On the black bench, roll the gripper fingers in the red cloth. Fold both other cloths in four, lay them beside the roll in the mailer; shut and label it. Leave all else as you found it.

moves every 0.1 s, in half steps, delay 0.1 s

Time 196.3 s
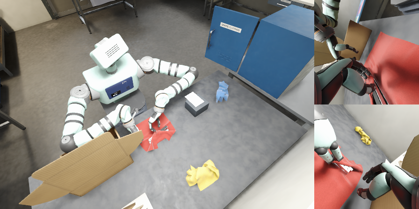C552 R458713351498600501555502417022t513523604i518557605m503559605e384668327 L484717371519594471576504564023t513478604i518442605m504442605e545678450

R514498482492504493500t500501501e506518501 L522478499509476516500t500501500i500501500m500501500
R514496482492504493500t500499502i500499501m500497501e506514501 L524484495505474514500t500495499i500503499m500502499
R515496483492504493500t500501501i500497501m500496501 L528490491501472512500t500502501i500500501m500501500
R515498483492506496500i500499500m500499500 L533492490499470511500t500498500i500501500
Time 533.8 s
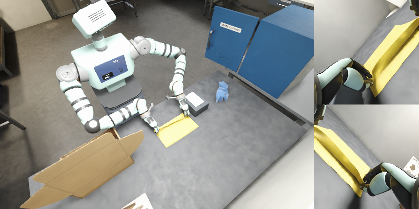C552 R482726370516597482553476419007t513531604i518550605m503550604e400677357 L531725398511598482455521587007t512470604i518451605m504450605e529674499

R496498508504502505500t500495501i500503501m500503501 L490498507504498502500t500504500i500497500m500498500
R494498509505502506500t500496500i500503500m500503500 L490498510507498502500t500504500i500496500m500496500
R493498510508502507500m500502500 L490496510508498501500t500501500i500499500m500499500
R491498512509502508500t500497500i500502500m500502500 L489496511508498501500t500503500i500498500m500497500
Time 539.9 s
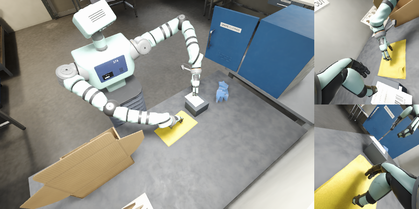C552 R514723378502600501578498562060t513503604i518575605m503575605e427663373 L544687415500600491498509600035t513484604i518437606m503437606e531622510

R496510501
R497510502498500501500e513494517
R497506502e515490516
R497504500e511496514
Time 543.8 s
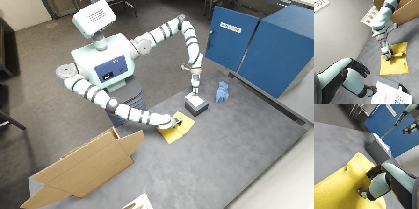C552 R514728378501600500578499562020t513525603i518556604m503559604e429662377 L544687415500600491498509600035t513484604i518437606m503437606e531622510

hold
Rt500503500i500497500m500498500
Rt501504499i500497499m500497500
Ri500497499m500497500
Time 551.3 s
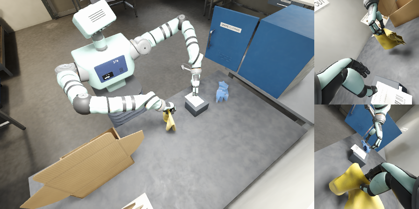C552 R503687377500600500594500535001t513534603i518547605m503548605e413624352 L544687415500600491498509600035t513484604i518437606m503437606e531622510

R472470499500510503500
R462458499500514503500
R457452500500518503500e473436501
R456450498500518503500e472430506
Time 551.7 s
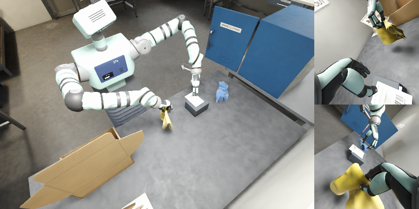C552 R496679377499600500597501525001t513534603i518547605m503548605e407613351 L544687415500600491498509600035t513484604i518437606m503437606e531622510

R456450498498518504500e470438508
R456450498499518506500e469444509
R456450498501518504500
R456450498501518504500
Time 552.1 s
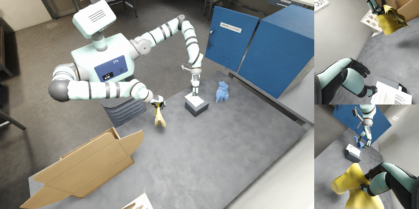C552 R487669376496600499599504511001t513534603i518547604m503548605e399599352 L544687415500600491498509600035t513484604i518437606m503437606e531622510

R455454497499518506500
R452460494498518504500
R450466491501518504500
R447472487502520506500
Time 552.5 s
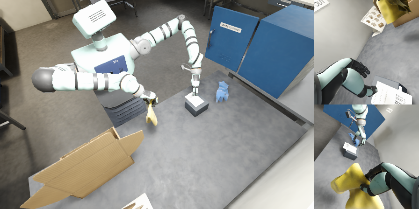C552 R477661375493600500600507497001t513534603i518547604m503548605e390589355 L544687415500600491498509600035t513484604i518437606m503437606e531622510

R445480484500520507500
R443486481500520507500
R442488477503522508500e458476507
R441490475503522508500
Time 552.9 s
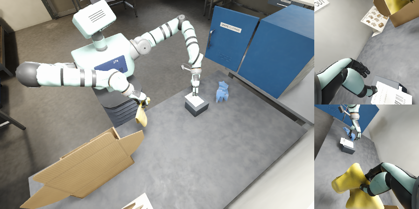C552 R465658370489599503598511481001t513534603i518547604m503548605e380583356 L544687415500600491498509600035t513484604i518437606m503437606e531623510

R440492478500522507500
R440494478500522507500
R439492476502522509500
R439492476502522509500
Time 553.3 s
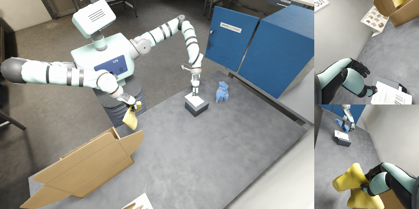C552 R452656365485599507592516465001t513534603i518547604m503548605e369580357 L544687415500600491498509600035t513484604i518437606m503437606e531623510

R442492477502522509500
R442494477503520508500
R442496474502520506500
R444496473502520506500
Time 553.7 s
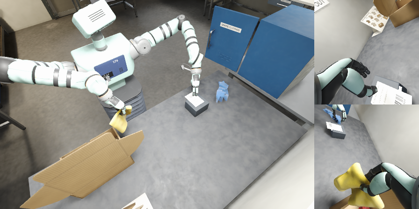C552 R439656360482598511585521451001t513534603i518547604m503548605e358580358 L544687415500600491498509600035t513484604i518437606m503437606e531623510

R448500475502518506500
R451502475502518506500
R451502475502518506500
R451502475504518505500
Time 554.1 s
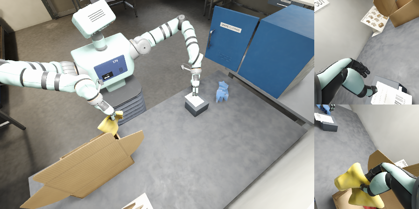C552 R428656354480597516576525440001t513534603i518547604m503548605e349582359 L544687415500600491498509600035t513484604i518437606m503437606e531623510

R452502474504518505500e460522498
R452502474504518505500e462524496
R449504473504518505500e460526498
R451504475502518506500e462528496
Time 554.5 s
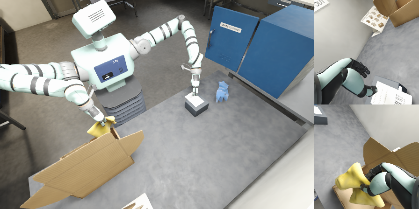C552 R418657348480595522566530431001t513534603i518547604m503548605e339587359 L544687415500600491498509600035t513484604i518437606m503437606e531623510

R453506475502518506500
R455506477502518503500
R461512482502516503500e472528496
R469518486502512503500
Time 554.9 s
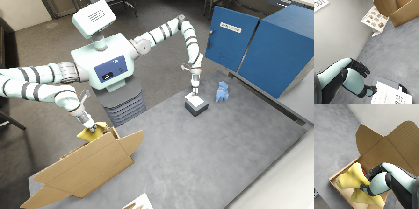C552 R410659344481595526557533425001t513533603i518547604m503548605e333592359 L544687415500600491498509600035t513484604i518437606m503437606e531623510

R478520491 L498496501
R488522497498502501500
R491526502
R492530503
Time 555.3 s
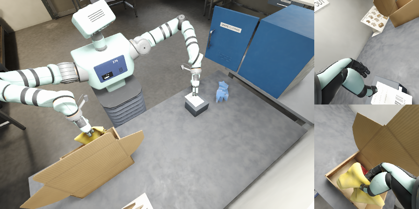C552 R405666342480594528553534422001t513533603i518547604m503548605e330597357 L544687415500600491498509600035t513484604i518437606m503437606e531623510

R495532504500500500500
R495532504
R496532505
R496532505
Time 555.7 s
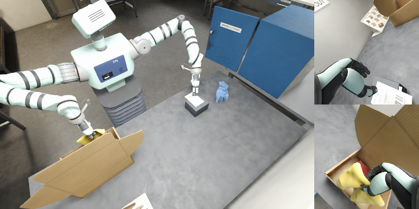C552 R405673343480594528553534422001t513533603i518547604m503548605e331599355 L544687415500600491498509600035t513484604i518437606m503437606e531623510

R495532504
R496530505
R495528506e501518489
R495528506
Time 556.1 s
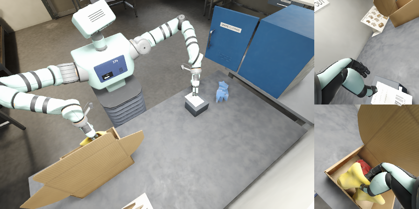C552 R404681344480594528553534422001t513533603i518547604m503548605e332601353 L544687415500600491498509600035t513484604i518437606m503437606e531623510

R494528505
R495528506
R495528506
R496526505
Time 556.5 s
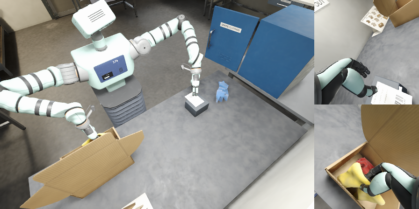C552 R404688344480594528553534422001t513533603i518547604m503548605e333604351 L544687415500600491498509600035t513484604i518437606m503437606e531623510

R496526505
R495524506
R495518504
R497510502
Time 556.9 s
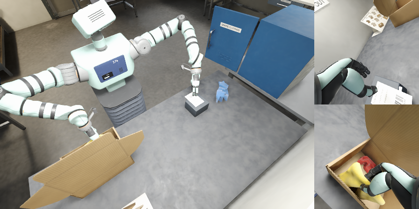C552 R403693345480594528553534422001t513533603i518547604m503548605e335606349 L544687415500600491498509600035t513484604i518437606m503437606e531623510

hold
hold
R498498501
hold
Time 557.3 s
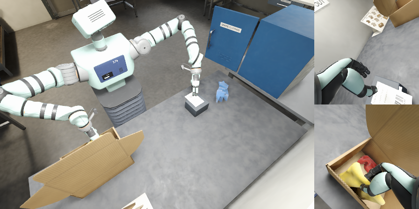C552 R403694345480594528553534422001t513533603i518547604m503548605e335606349 L544687415500600491498509600035t513484604i518437606m503437606e531623510

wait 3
R498500501
R497504500
R499510498
R500516497
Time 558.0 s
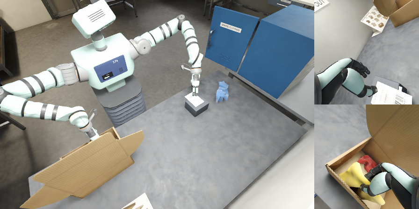C552 R403696345480594528553534422001t513533603i518547604m503548605e335607348 L544687415500600491498509600035t513484604i518437606m503437606e531623510

R502518496
R504516495
R507512492
R507508490500500497500
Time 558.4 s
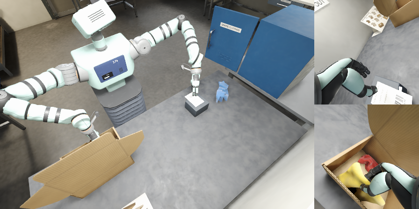C552 R404700343480594528553534422001t513533603i518547604m503548605e338609346 L544687415500600491498509600035t513484604i518437606m503437606e531623510

R507506487
R509506486498500497500
R511506484
R511506484500502497500
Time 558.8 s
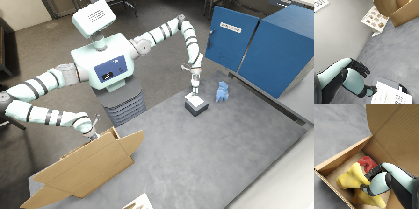C552 R407702340482594527554533422001t513533603i518547604m503548605e341610345 L544687415500600491498509600035t513484604i518437606m503437606e531623510

R510508487
R507510487500500497500
R507510487499500496500
R509508486
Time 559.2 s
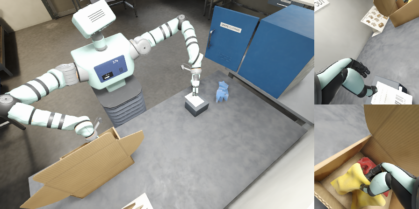C552 R410704337484595528554532422001t513534603i518547604m503548605e343612343 L544687415500600491498509600035t513484604i518437606m503437606e531623510

R507510487500502497500
R507512487500502497500
R507512487499500496500
R509512488
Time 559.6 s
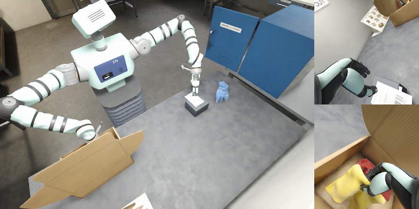C552 R412707333486595528554531422001t513534603i518547604m503548605e345614342 L544687415500600491498509600035t513484604i518437606m503437606e531623510

R507512490500502497500
R506512488502502496500e514506495
R506512488501502494500
R507512490
